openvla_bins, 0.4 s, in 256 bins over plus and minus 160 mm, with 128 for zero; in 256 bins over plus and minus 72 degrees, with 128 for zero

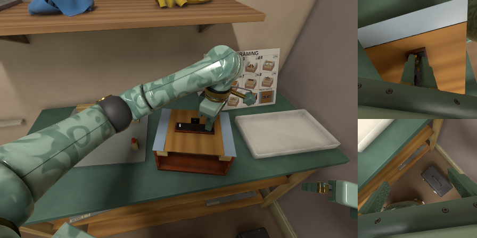R 412 206 423, 14 34 93, 94 25 -23, 110. L 103 20 516, 0 69 72, -54 60 -58, 11. Base. Head 20 46. Camera 550, 0 -69 -72

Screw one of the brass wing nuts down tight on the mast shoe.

128 128 128 128 128 128 255 128 128 128 128 129 129 83 128 128 128 128 128
